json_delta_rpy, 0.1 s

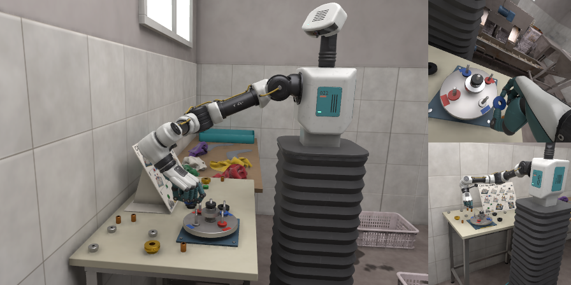R 325 -481 973, -14 4 -99, 25 97 0, 16, tips 18 25 106, 17 68 107, 6 45 65, -10 43 57, -22 41 52. Base. Camera 1303 -315 1379, -98 -9 -20, -9 100 2

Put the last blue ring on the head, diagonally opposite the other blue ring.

{"arm": {"position": {"x": -5.5, "y": 4.7, "z": -2.9}, "rotation": {"roll": 0.0, "pitch": 0.1, "yaw": 2.3}, "grip": 0.01}}
